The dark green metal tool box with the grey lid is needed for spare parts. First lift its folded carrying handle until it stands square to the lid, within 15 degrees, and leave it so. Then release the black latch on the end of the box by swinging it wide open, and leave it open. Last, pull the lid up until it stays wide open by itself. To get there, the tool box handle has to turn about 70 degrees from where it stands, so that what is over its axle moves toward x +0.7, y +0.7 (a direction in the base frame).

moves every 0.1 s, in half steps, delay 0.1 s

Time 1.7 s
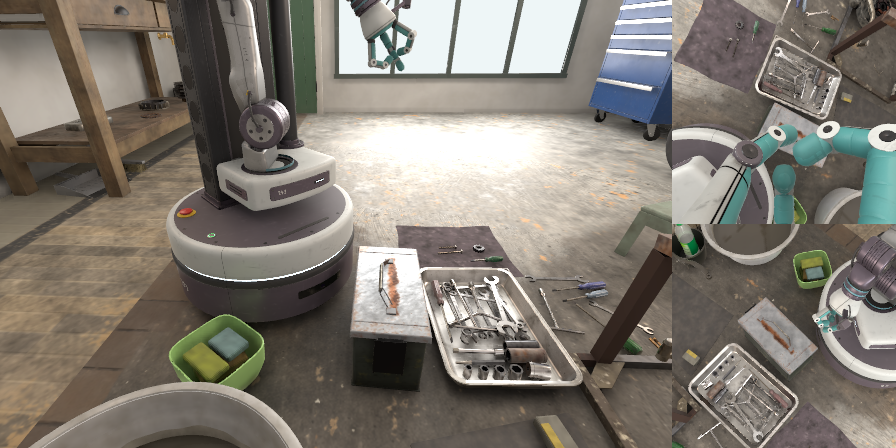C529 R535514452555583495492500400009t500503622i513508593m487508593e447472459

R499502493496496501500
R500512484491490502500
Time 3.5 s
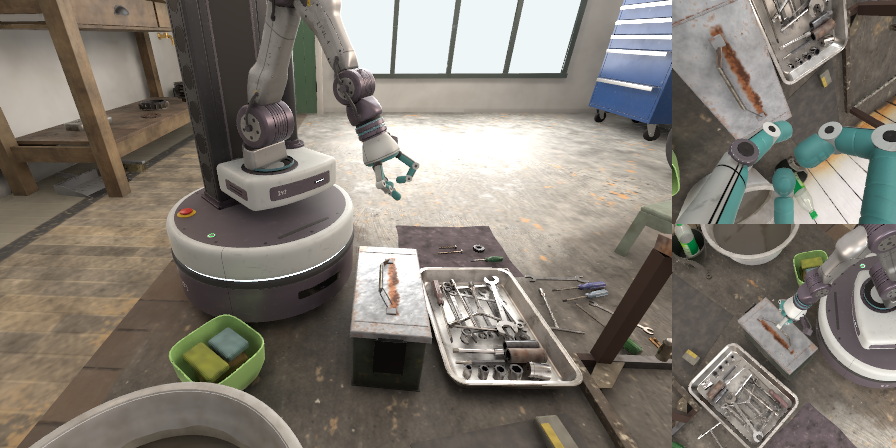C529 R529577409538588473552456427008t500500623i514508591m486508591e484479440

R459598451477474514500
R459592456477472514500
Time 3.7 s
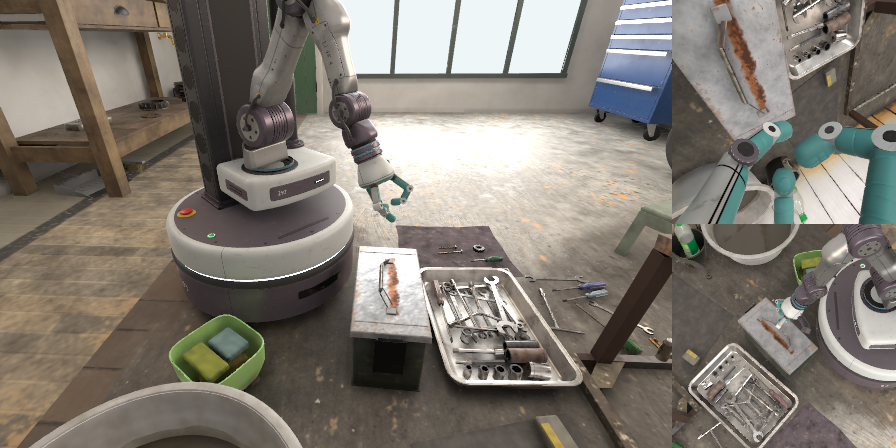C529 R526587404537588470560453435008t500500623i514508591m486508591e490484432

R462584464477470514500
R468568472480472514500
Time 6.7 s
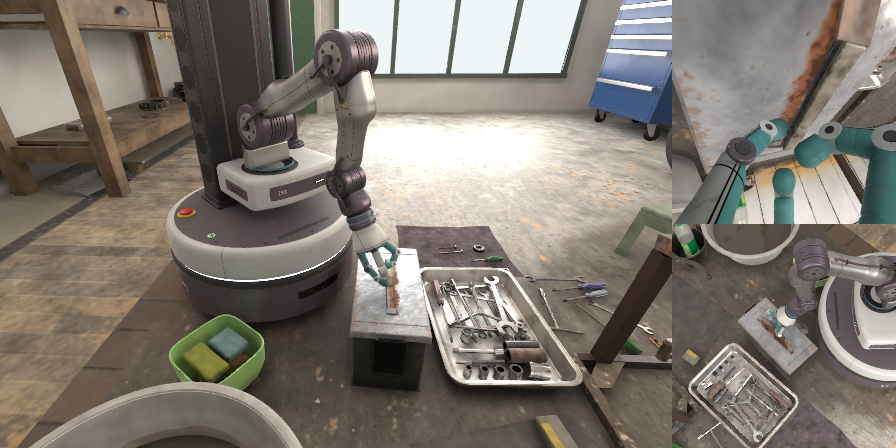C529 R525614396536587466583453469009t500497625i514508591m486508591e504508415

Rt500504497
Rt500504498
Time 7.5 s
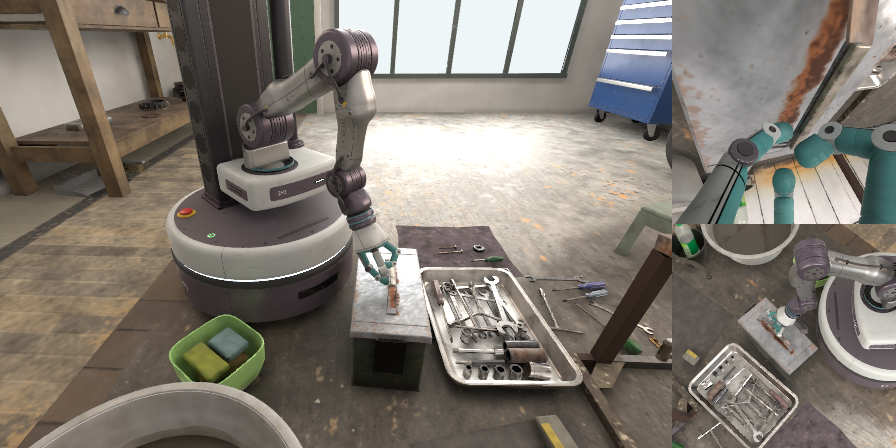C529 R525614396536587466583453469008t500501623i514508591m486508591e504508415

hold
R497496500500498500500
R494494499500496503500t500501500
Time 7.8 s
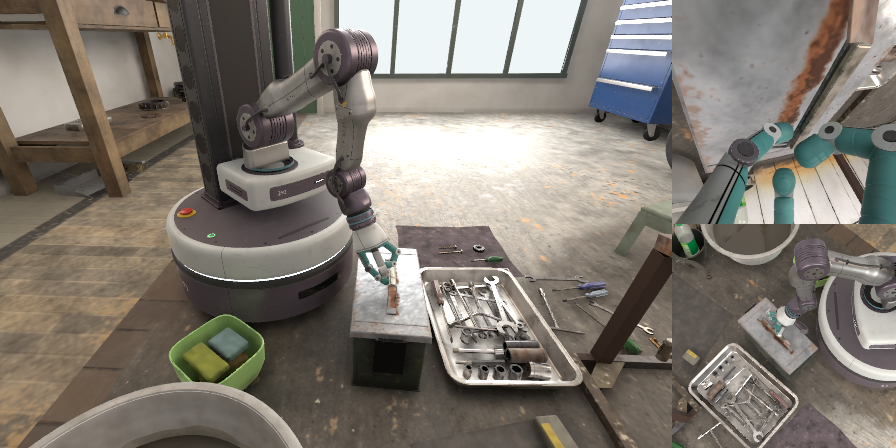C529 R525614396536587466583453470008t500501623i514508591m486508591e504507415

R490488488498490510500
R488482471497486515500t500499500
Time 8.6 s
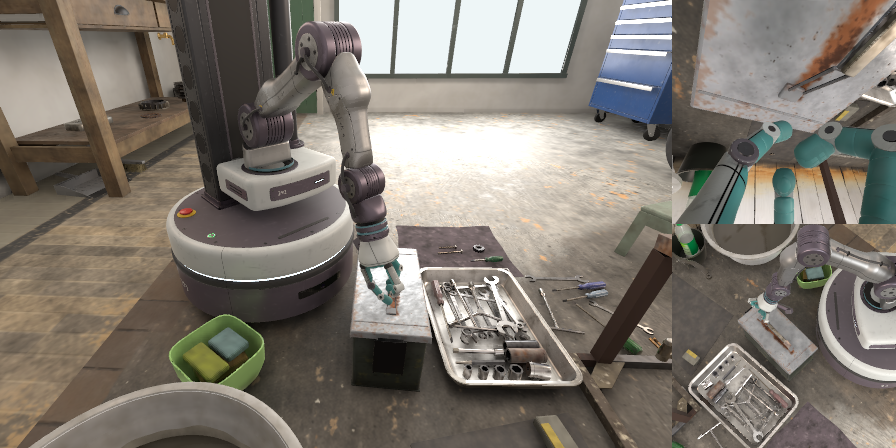C529 R524611371521594472597477496007t500500623i514508591m486508591e496507409

R505504428503472519500
R503506448502474514500
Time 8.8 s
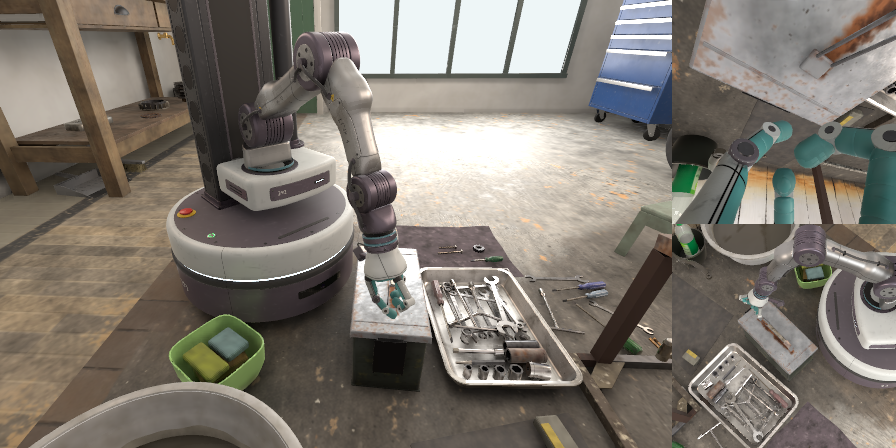C529 R525611364517595476598484506007t500500623i514508591m486508591e496511406

R501506470501478510500
R498506486501484507500
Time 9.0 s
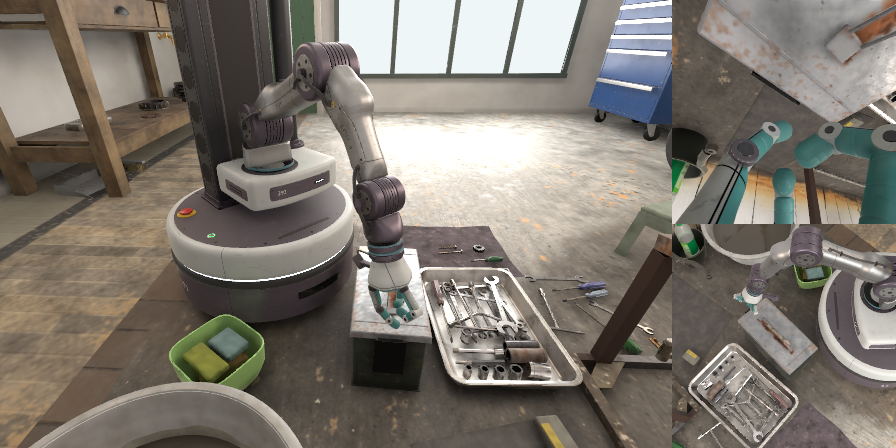C529 R525612360515596478598488514007t500500623i514508591m486508591e496513404

hold
R499500498
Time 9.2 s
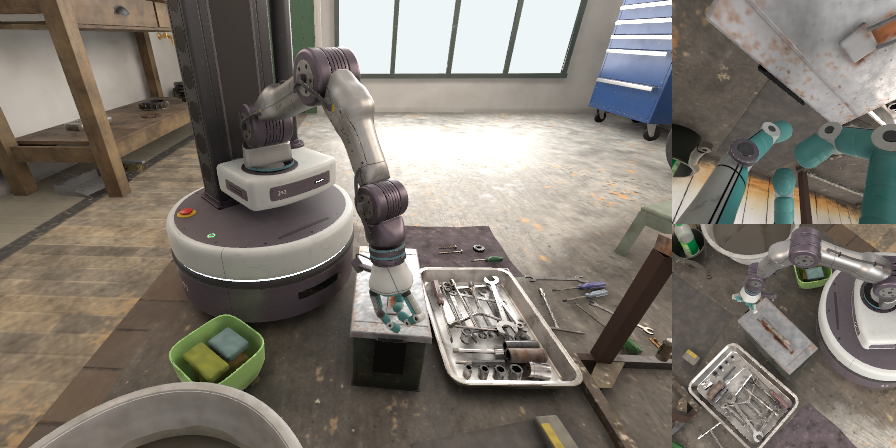C529 R525613360514597479598489517007t500500623i514508591m486508591e496514403

R500498500500500500500
hold
R500500500
R500502500
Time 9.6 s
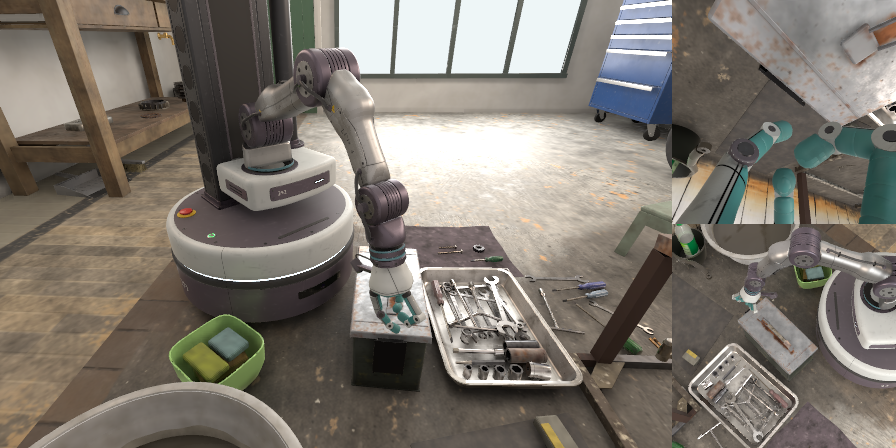C529 R525612360514597479598489517007t500500623i514508591m486508591e496514403

R498514504
R499526508
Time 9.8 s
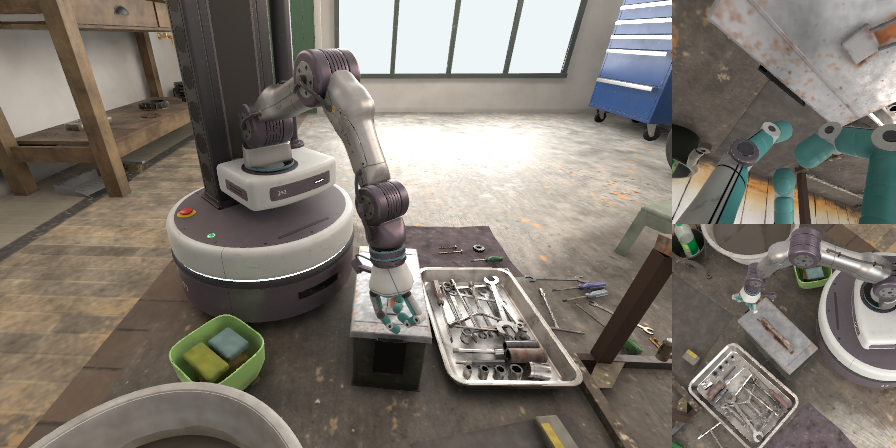C529 R525613360514597479598489517007t500500623i514508591m486508591e496515403

R499530508
R499528506500498500500
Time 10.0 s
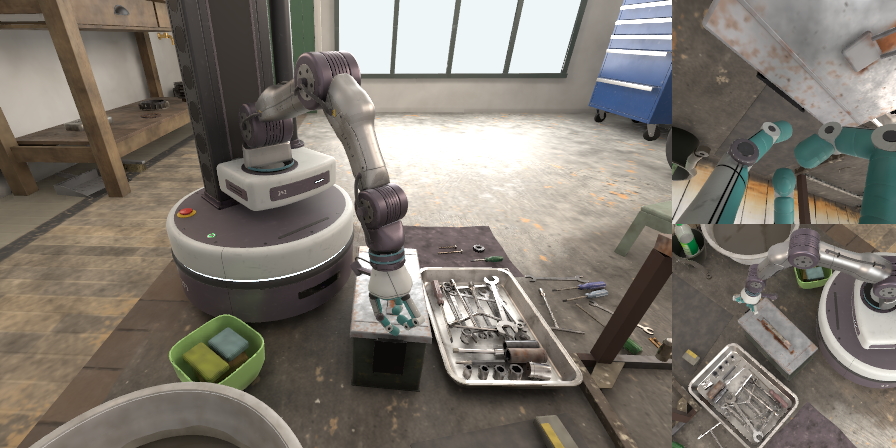C529 R525616361514597479598489518007t500500623i514508591m486508591e497517403

R499522506
R499516508
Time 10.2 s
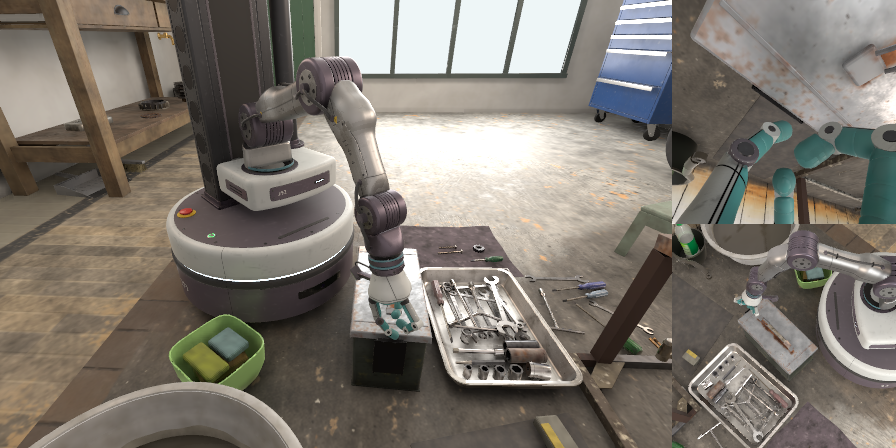C529 R525619361514597479598489518007t500500623i514508591m486508591e497519402

R499512508
R498510507
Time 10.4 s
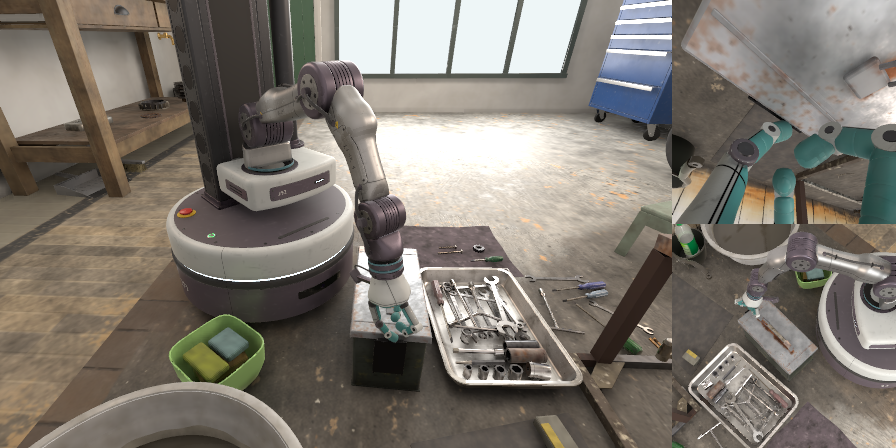C529 R525620362515597479598489518007t500500623i514508591m486508591e498519402

R497512505
R495514504
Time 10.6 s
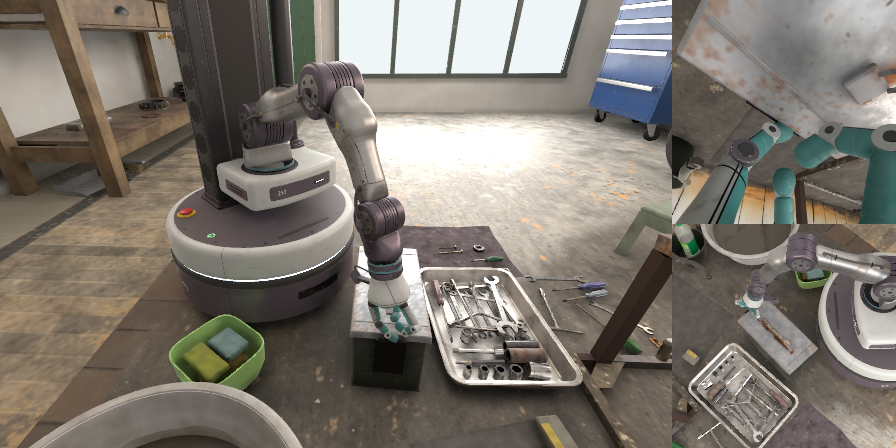C529 R525621362515597478598489518008t500501623i514508591m486508591e498519402

Rt500498501
Rt500496502
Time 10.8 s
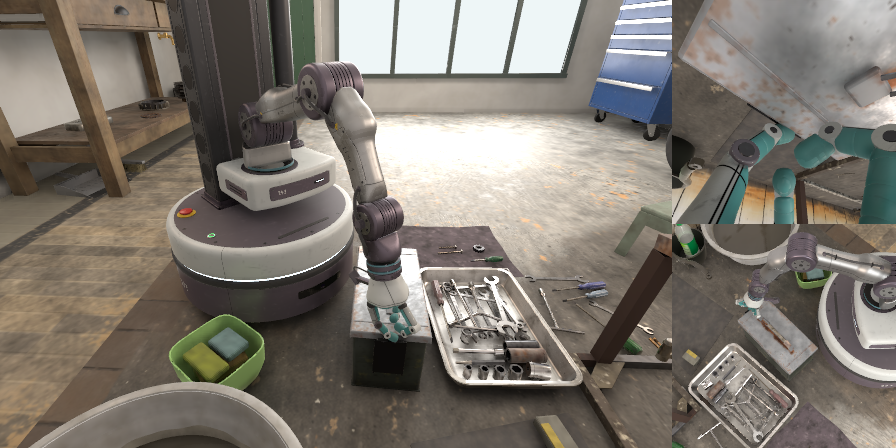C529 R525621362515596478598489518010t500503621i514508591m486508591e497520402

Rt500495503
hold
Rt500495503
R495514504t500494504
R491518502501502502500
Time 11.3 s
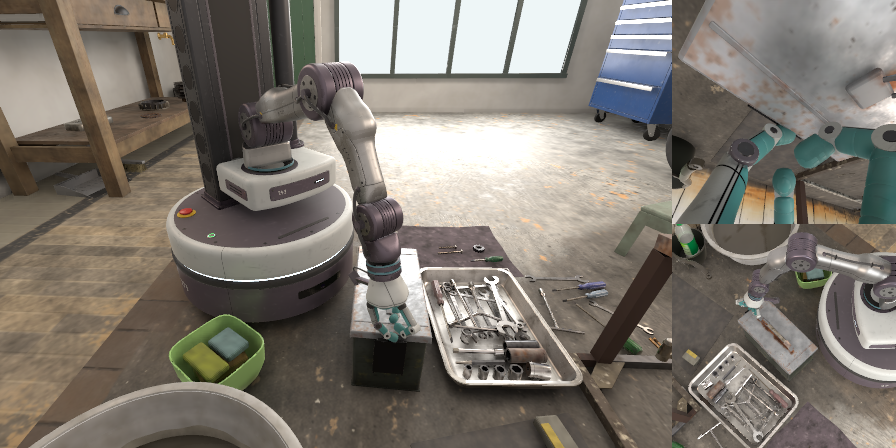C529 R525621362515596478598489518009t500503621i514508591m486508591e497520402

R490522501t500493504
R492522499t500491505
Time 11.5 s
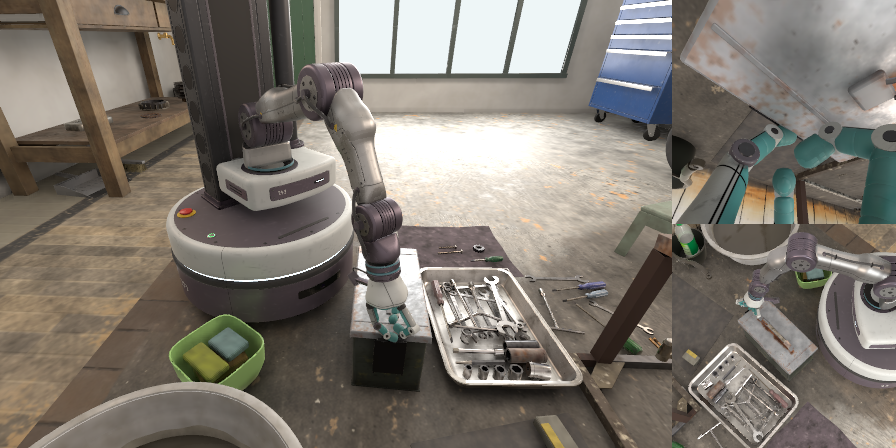C529 R524622362515596478598489517011t500506619i514508591m486508591e497520401

hold
R497518500t500488508
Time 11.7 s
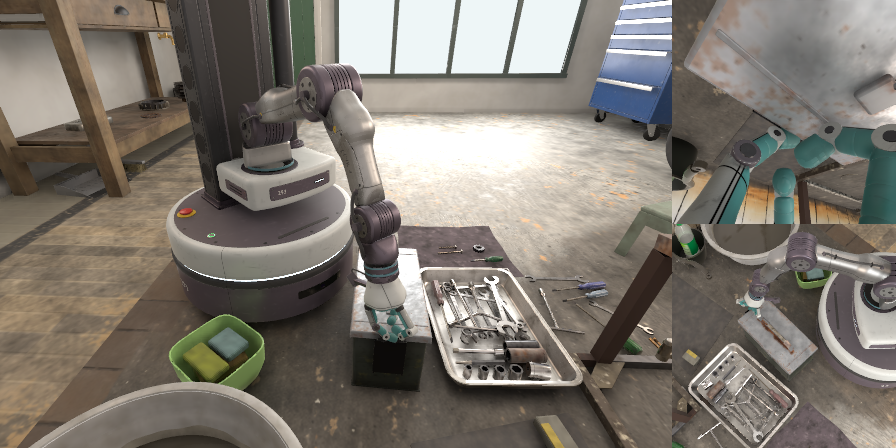C529 R523622362515596478598489517012t500508617i514508591m486508591e497520401

R497516497t500486509
Rt500485510
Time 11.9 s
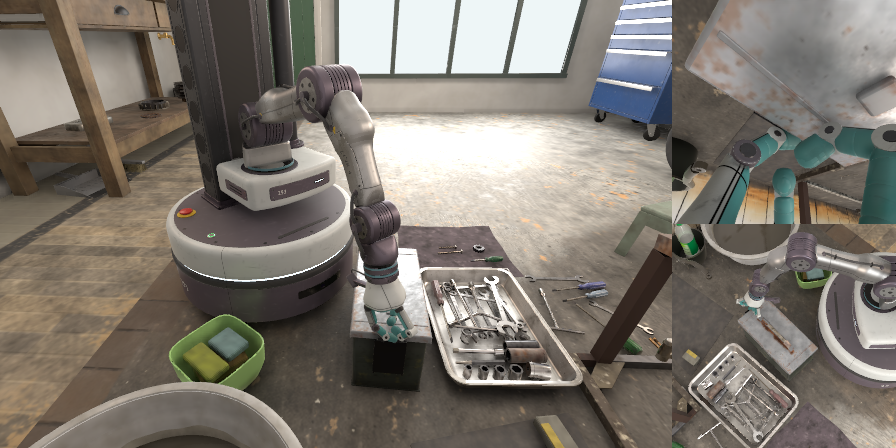C529 R524622361515596478598489517013t500508617i514508591m486508591e497521401

R496516495501502502500t500484510
Rt500482511
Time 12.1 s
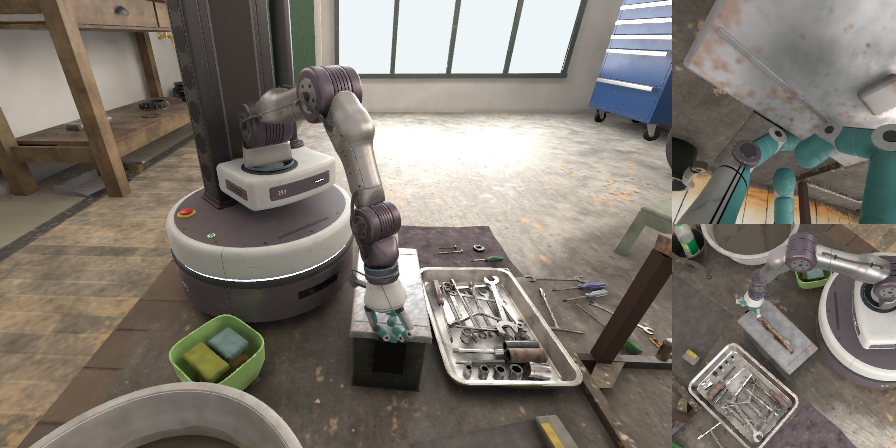C529 R524622361515596478598489517013t500508617i514508591m486508591e497521401

R496514495t500481511
R496512493t500480512
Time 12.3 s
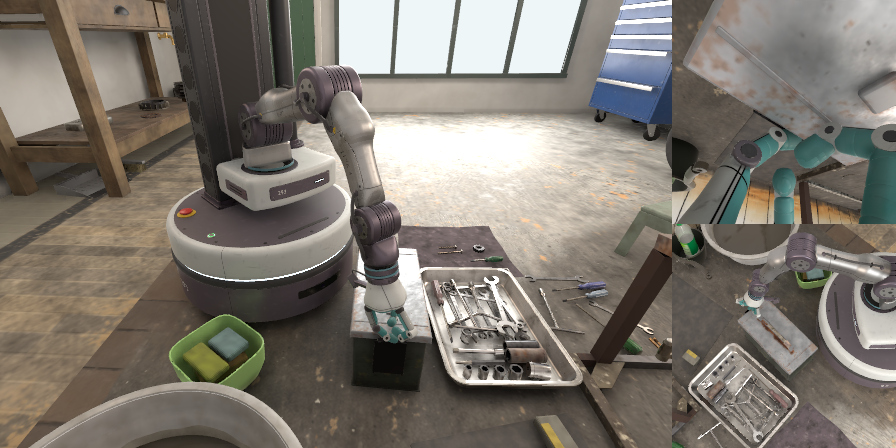C529 R524622361515596478598489516013t500508617i514508591m486508591e497521401

R497512490t500478512
R495510488t500477512
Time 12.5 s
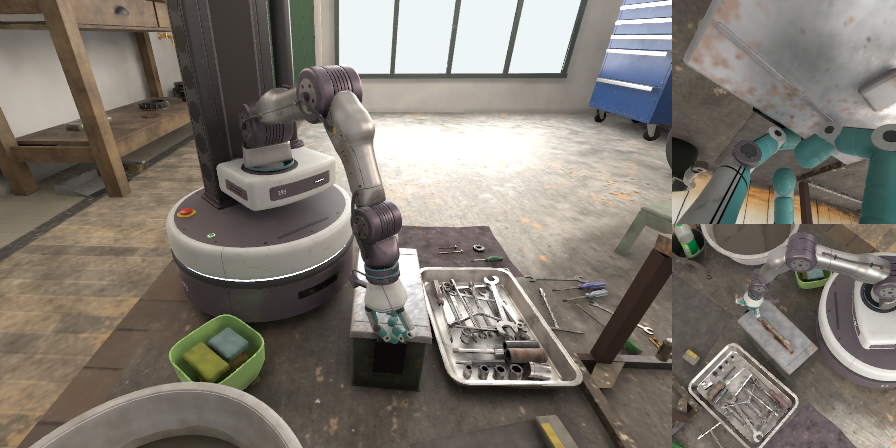C529 R524622361515596478598489516012t500507619i514508591m486508591e497521401

R497510487t500477512
R497508487501502502500t500475512
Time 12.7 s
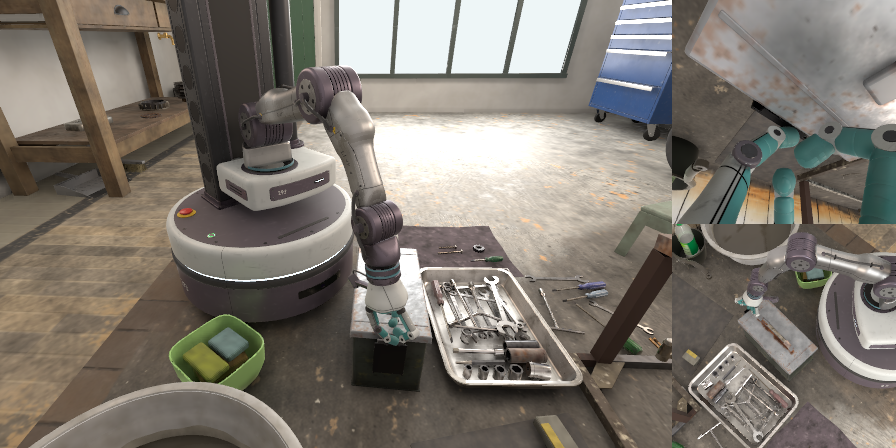C529 R524622359515596478598489516011t500505620i514508591m486508591e497521401

R494508487t500475511
R493510488
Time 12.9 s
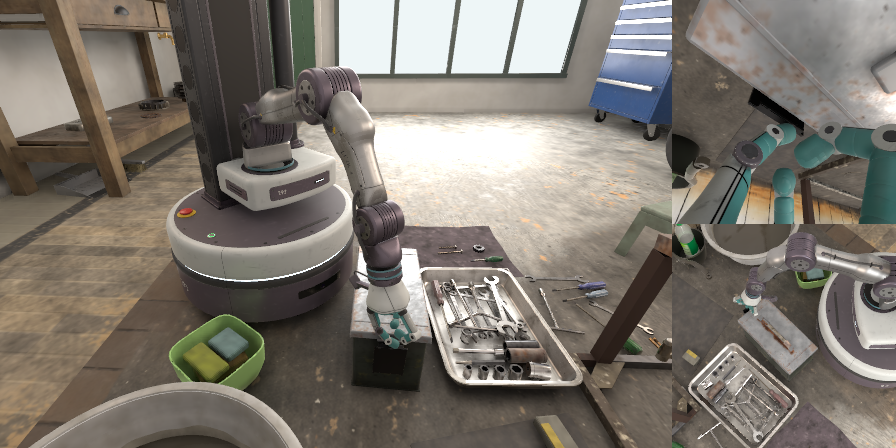C529 R524621358515596478598489516009t500502624i514508591m486508591e497521400

R493514485505502503500t500476508
R495518481509504505500
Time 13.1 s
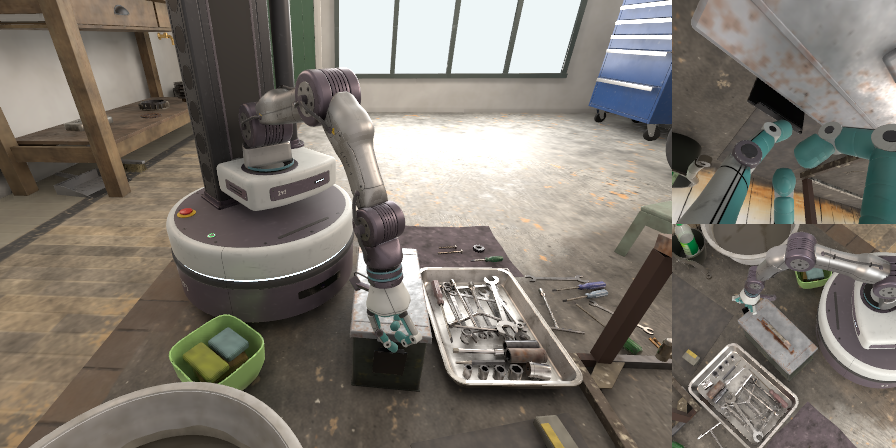C529 R524621356514597478598489515009t500498625i514508591m486508591e496522400

R494522477t500478506
R492526475505504503500
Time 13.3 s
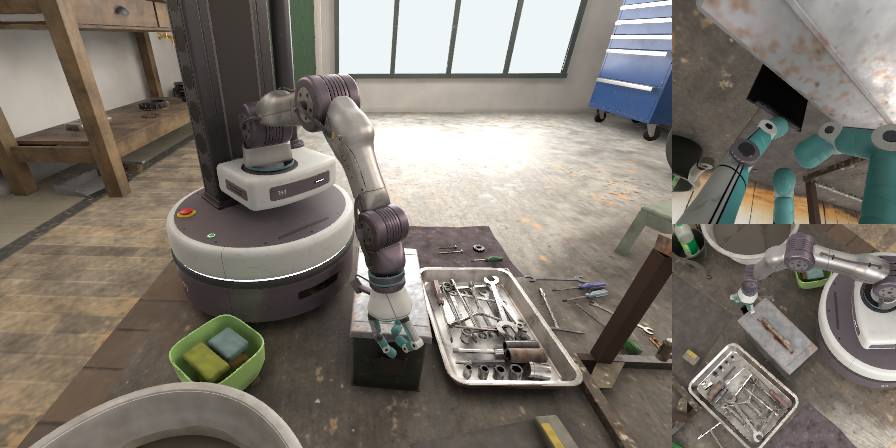C529 R524622353512597480599490514011t500494627i514508591m486508591e496525399

R494526477504504502500t500483505
R493528480t500486504
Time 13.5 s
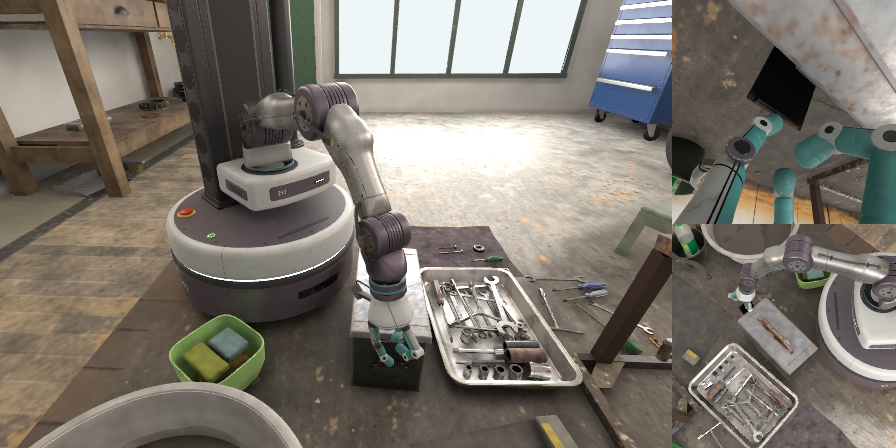C529 R524623350512597481599491512015t500489628i514508591m486508591e496529397

R495528481503504500500
R496528483t500491502
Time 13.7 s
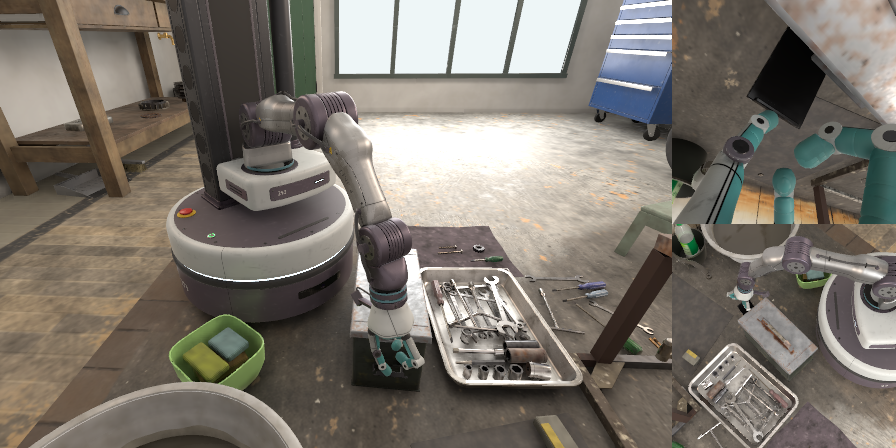C529 R523625348511597481599491511017t500486630i514508591m486508591e495532396

R497522490t500495501
R497512497t500499500
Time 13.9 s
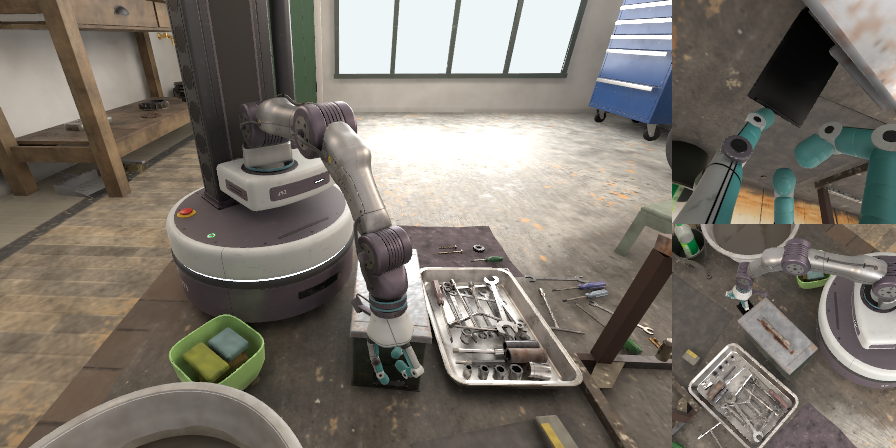C529 R523627346511598481599491511019t500483630i514508591m486508591e495535395

hold
Rt500503499
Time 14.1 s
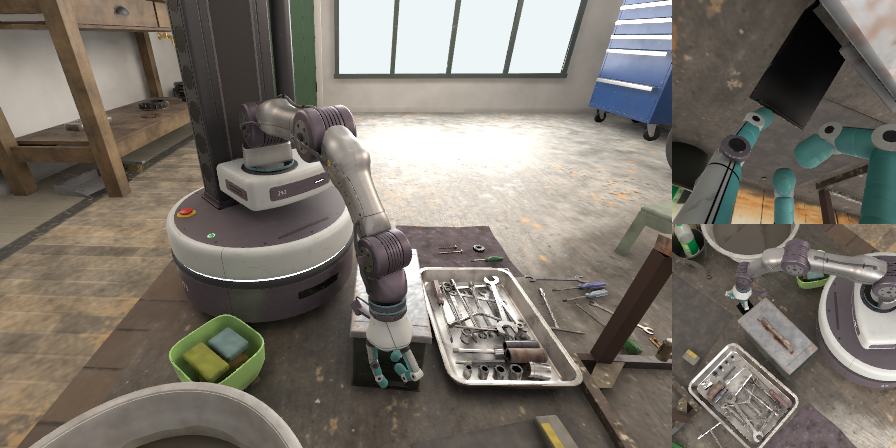C529 R523627346511598481599491511018t500484630i514508591m486508591e495536395

Rt500504499
R501502502t500507498
R502492499500502500500t500508497
R500480497500500500500t500510496
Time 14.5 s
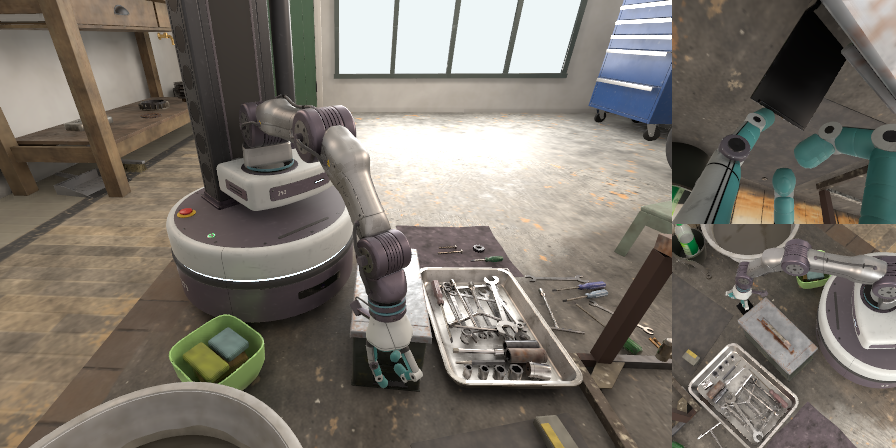C529 R523627346511598481599491510017t500486629i514508591m486508591e495536395

R496466501498492501500t500512495
R486460509497484503500t500509496
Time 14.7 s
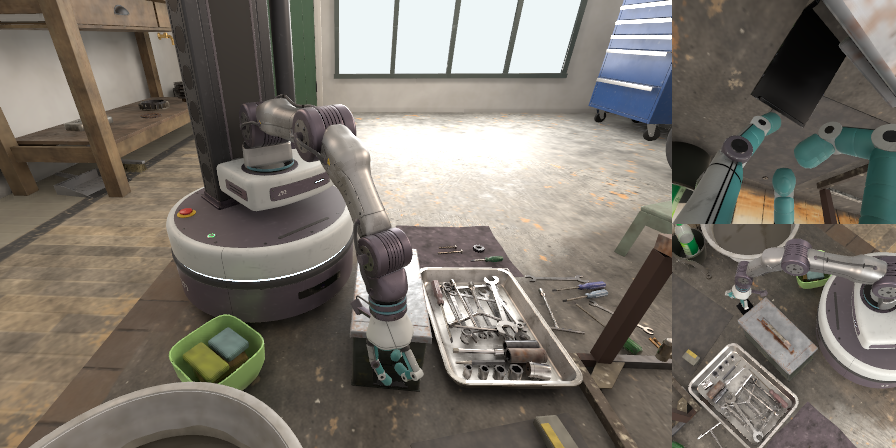C529 R523625345511598481599491511012t500492627i514508591m486508591e494533396

R465458524497476505500
R442460540495470507500
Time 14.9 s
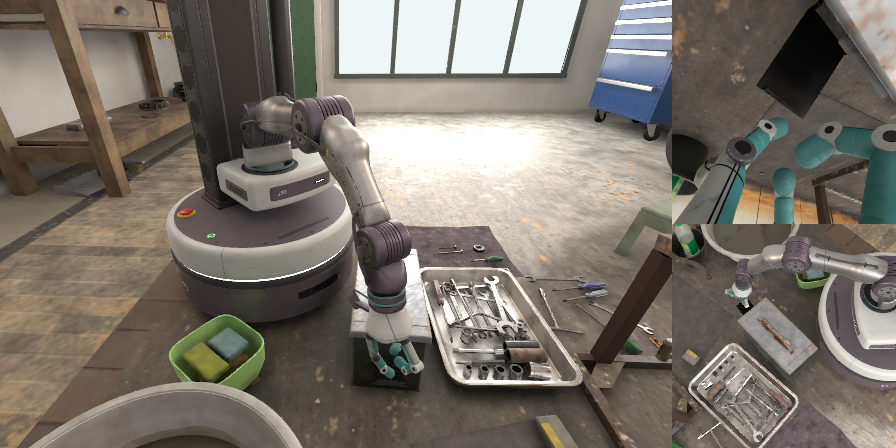C529 R521621347511597480598492517008t500499624i514508591m486508591e493527396

R424472553494468508500
R415488560494470508500
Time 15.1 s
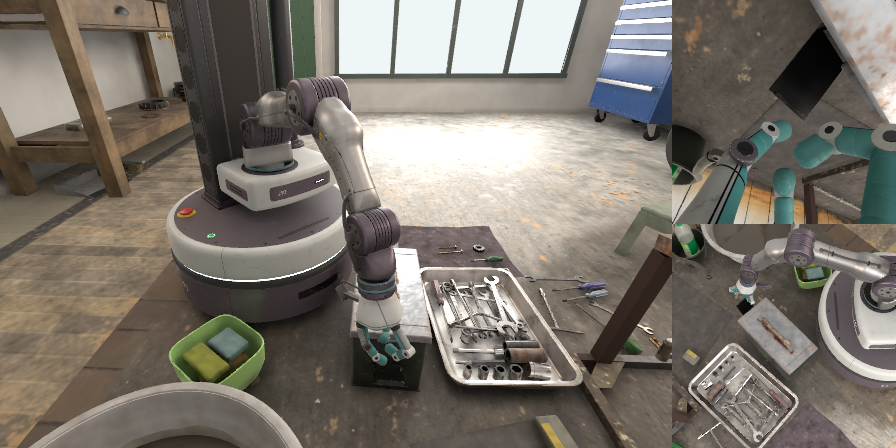C529 R515617351511597479596495528008t500500623i514508591m486508591e490518398

R409504563496474508500
R409514566496476508500
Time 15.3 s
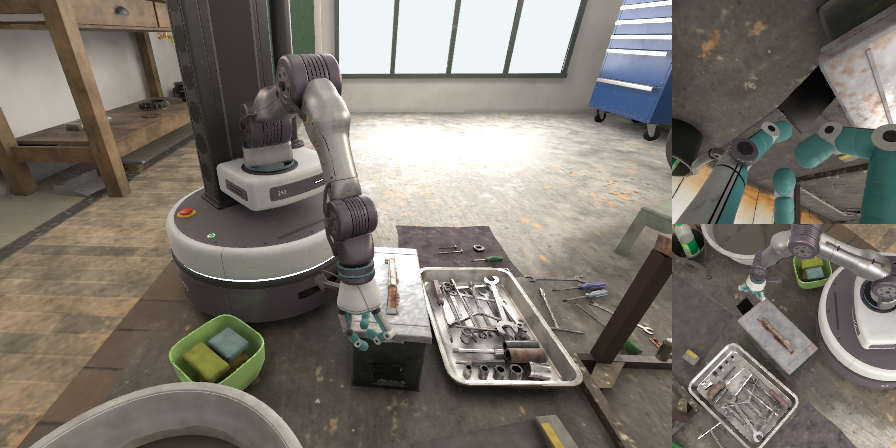C529 R506616357511597478593499538007t500500623i514508591m486508591e486513399

R409522563496478508500
R409530563496480508500
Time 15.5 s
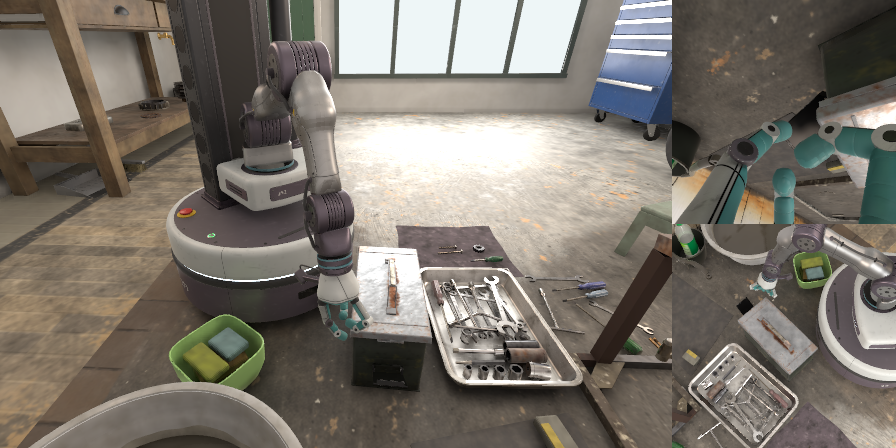C529 R497618364510597477589502545007t500500623i514508591m486508591e482510398

R412538560498478510500
R418542558496476511500
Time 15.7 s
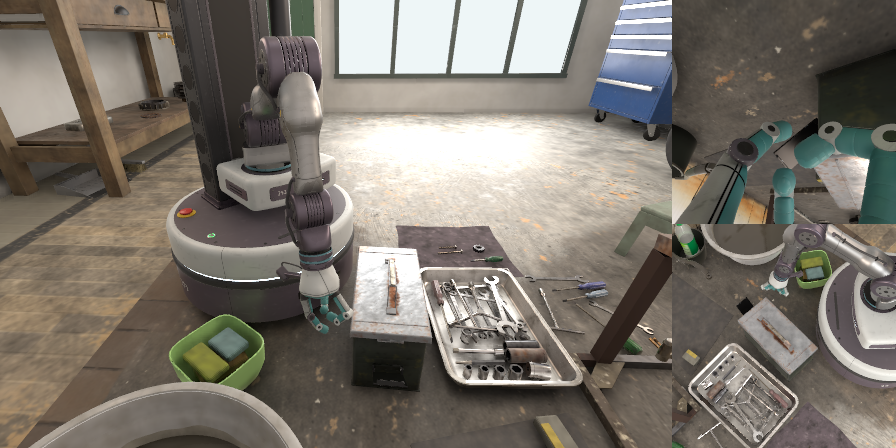C529 R489621370508597476586505551007t500500623i514508591m486508591e479511397

R435538547496474511500
R456532534496476508500
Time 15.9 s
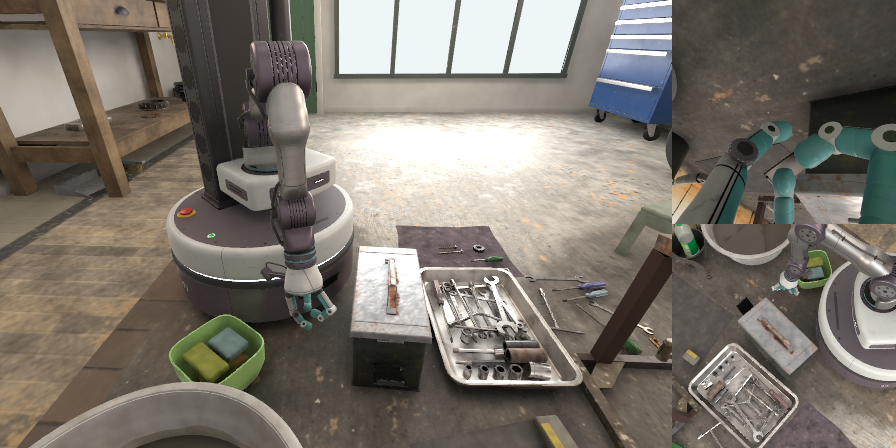C529 R481625376507597476581509558007t500500623i514508591m486508591e476514394

R476520518498480507500
R490510506498488504500
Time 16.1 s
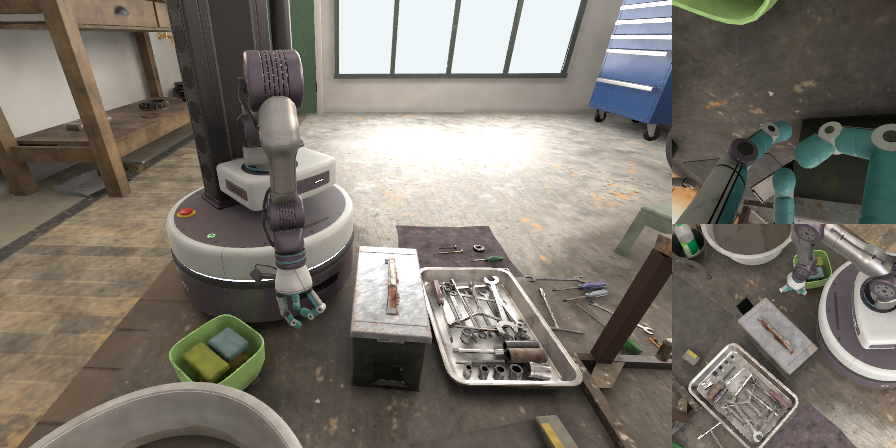C529 R478628379506597475575512565007t500500623i514508591m486508591e475516393

hold
R500500500500498500500
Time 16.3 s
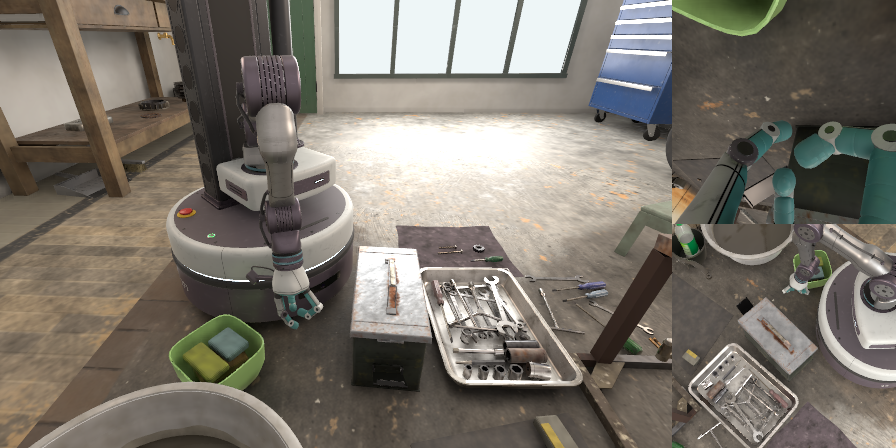C529 R477629379506597475573513568007t500500623i514508591m486508591e475517392

hold
hold
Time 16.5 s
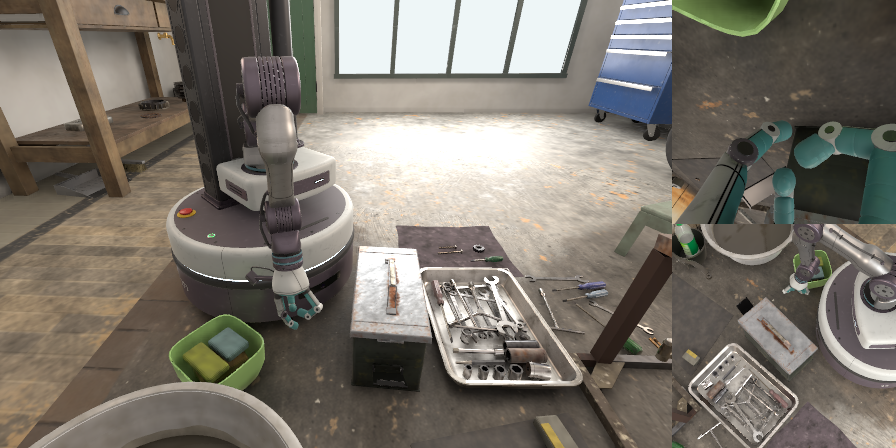C529 R477629379506597475572513568007t500500623i514508591m486508591e475517392

hold
Rt500493503i502501505m498501506
Rt500464508i517510523m483510523
Rt500428498i546526527m454526527
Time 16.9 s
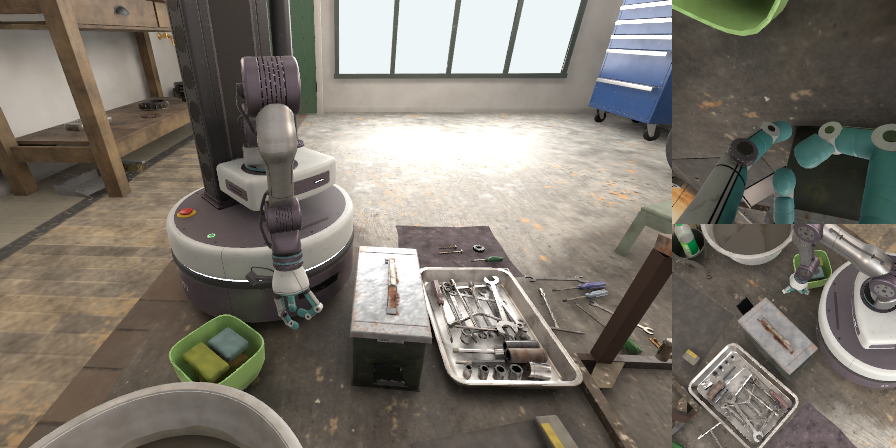C529 R477629379506597475572513568011t500497625i514508594m486508594e475517392

Rt500414479i568539505m432539505
Rt500431469i561535486m439535486
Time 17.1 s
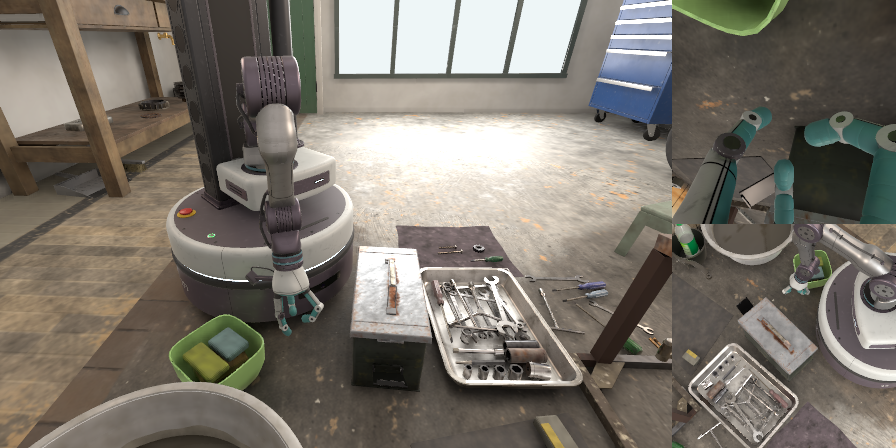C529 R477629379506597475572513568077t500452630i538522619m462522618e475517392

Rt500462473m463522479
Rm486508486
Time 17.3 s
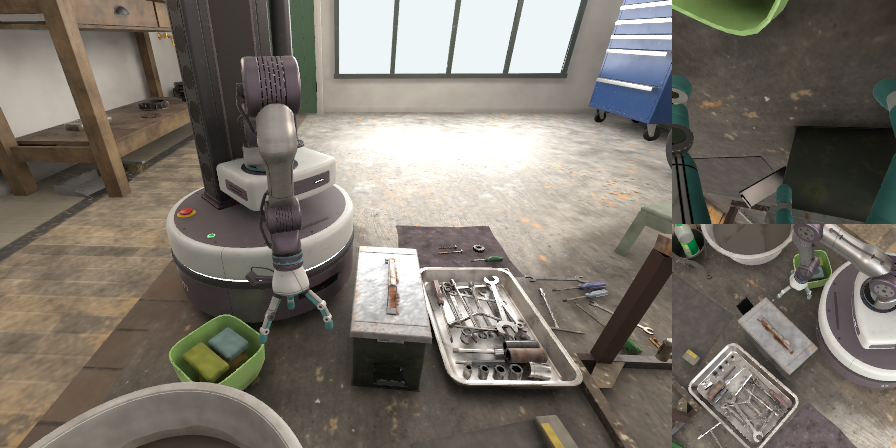C529 R477629379506597475572513568119t500407608i581547608m419547608e475517392

Rt500495494
Rt500497496
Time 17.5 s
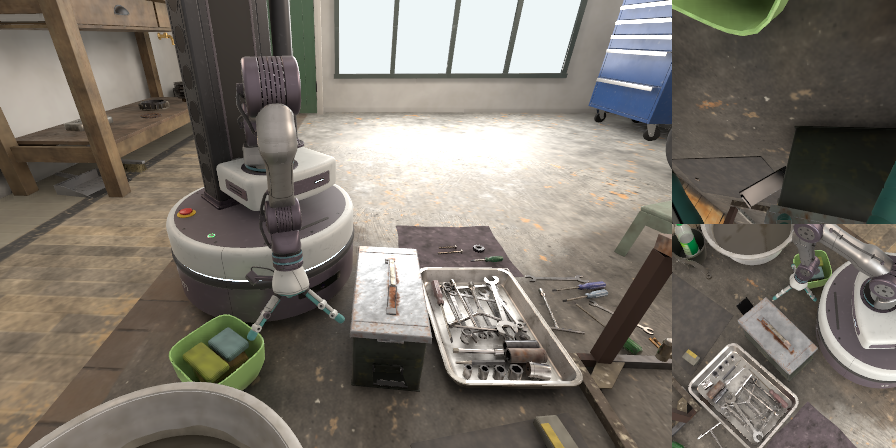C529 R477629379506597475572513568119t500402603i586550602m413550601e475517393

Rt500497496
R500508500
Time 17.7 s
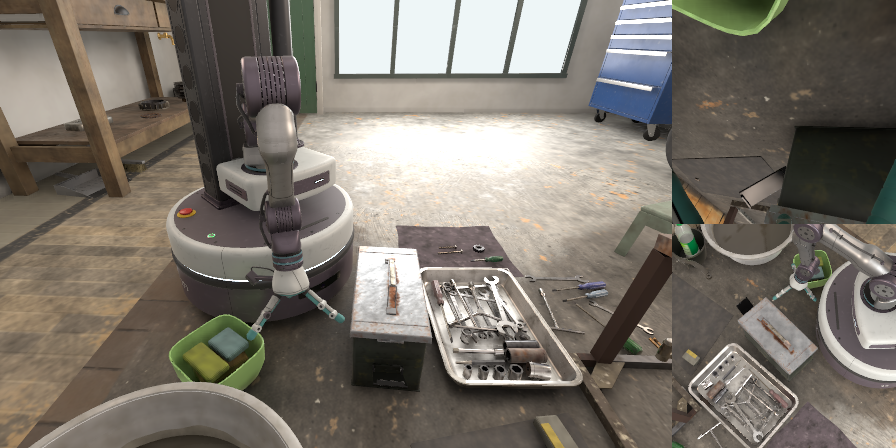C529 R477629379506597475572513568119t500400600i586550602m414550602e475517392

R498520501
R500534500
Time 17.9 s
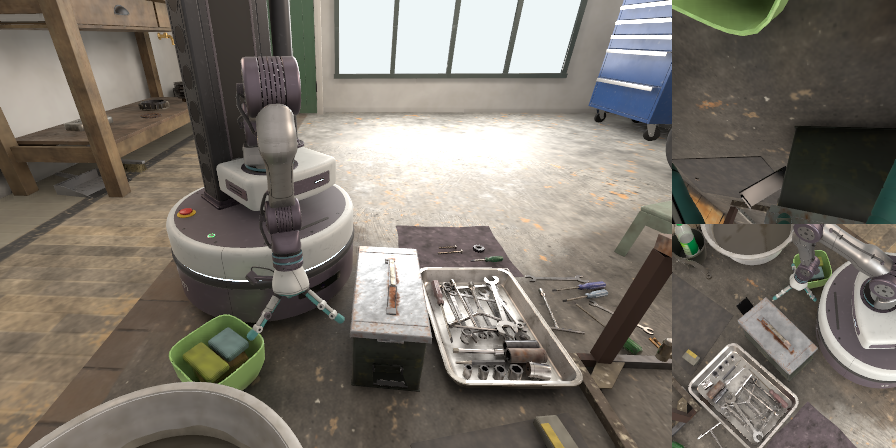C529 R477630379506597475572513568119t500401602i586550602m414550602e475518392

R503542500
R509540498500496500500
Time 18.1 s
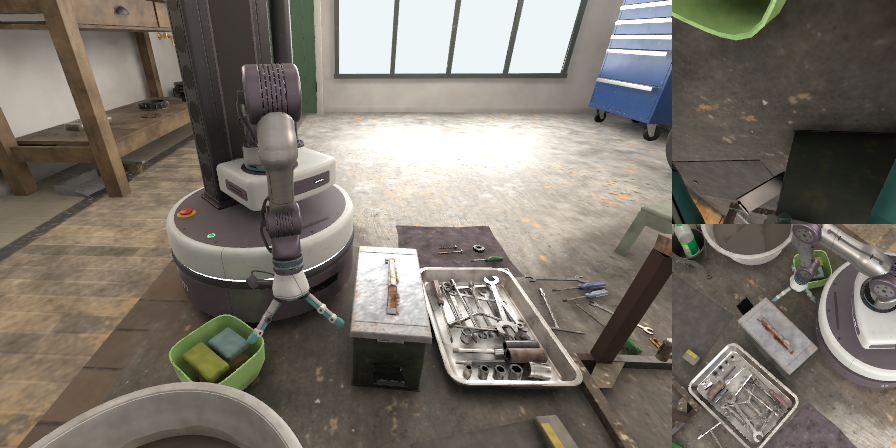C529 R477634379506597475572513568119t500401602i586550602m414550602e475523390

R516528494500494500500
R520514493500494500500
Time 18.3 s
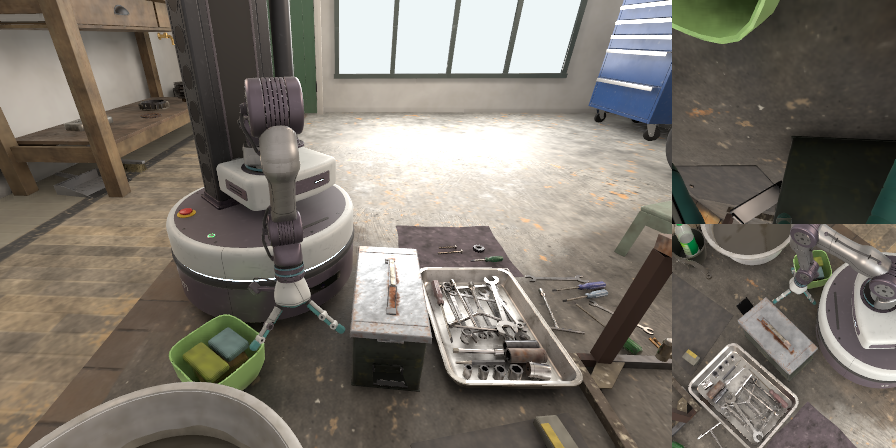C529 R478638379507597475571513569119t500401602i586550602m414550602e477526390

R519504492500496500500
R515494496500496500500
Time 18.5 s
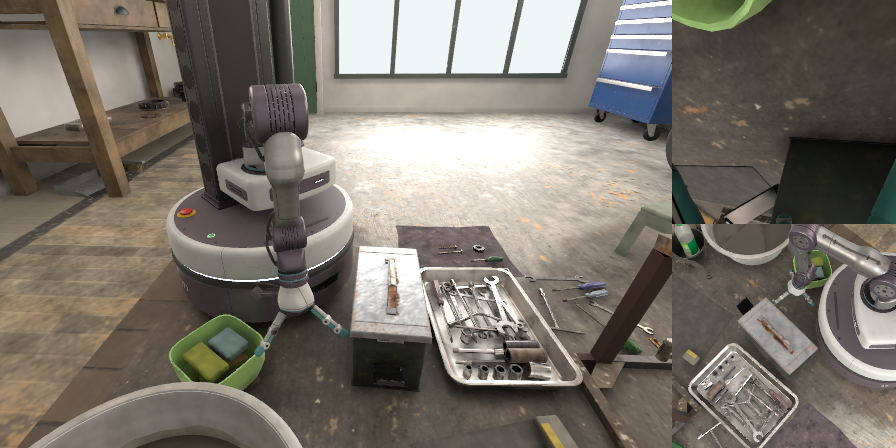C529 R481639378507597475570513570119t500401602i586550602m414550602e478526390

R509486498
R504480499
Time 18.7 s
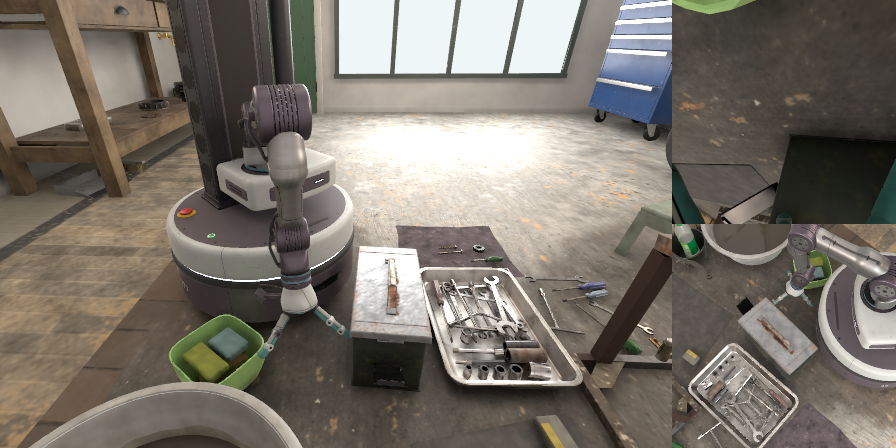C529 R482638378507597476569513571119t500401602i586550602m415549603e479525390

R505476496m496502494
R507470496500498500500m495503492
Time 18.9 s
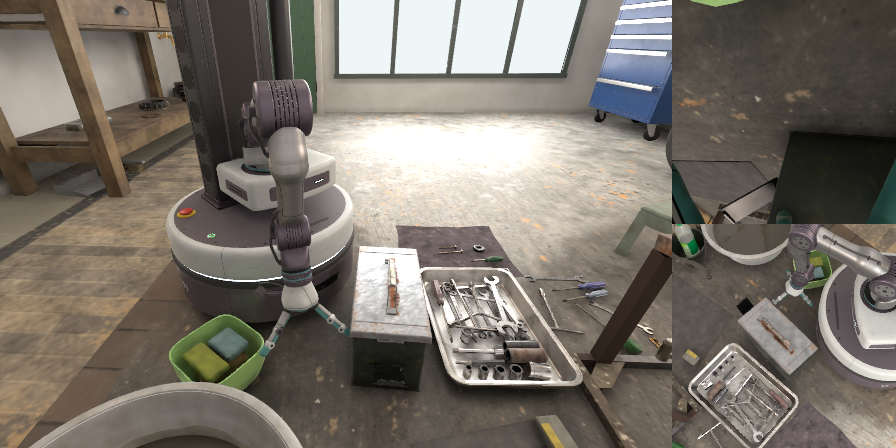C529 R482636378507597475569513571119t500401602i586550602m416548604e478523391

R509464495m493504490
R512454495497496500500m491505487
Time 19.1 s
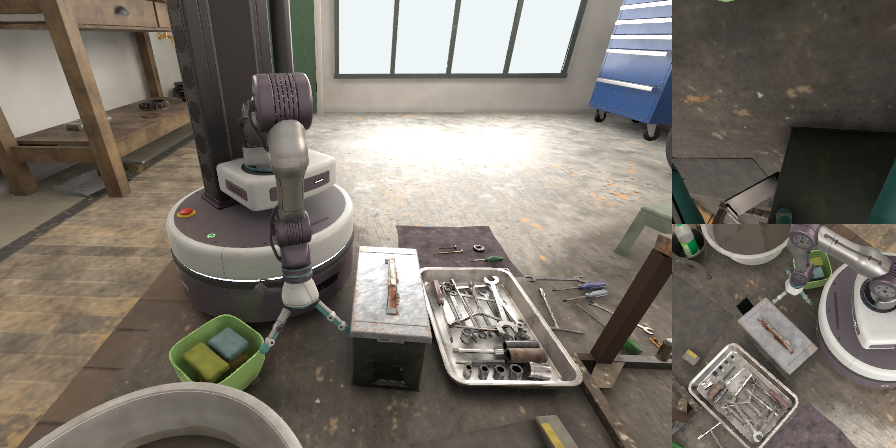C529 R483633377507597476568513572119t500401602i586550602m418547607e478520392

R517442496496494498500m489506484
R520426502494492499500m488507482
